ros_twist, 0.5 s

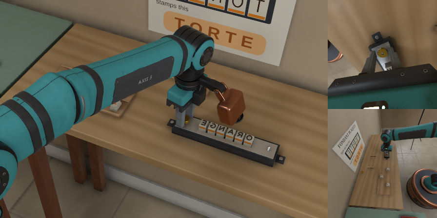R 678 -253 41, -1 0 -100, 95 -30 -1, 33. Camera -122 -441 897, 67 21 -71, 32 -95 2

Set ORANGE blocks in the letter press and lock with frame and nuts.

twist: {linear: {x: 0.000, y: 0.001, z: 0.001}, angular: {x: 0.00, y: -0.01, z: 2.09}}
gripper: {position: 0.033}
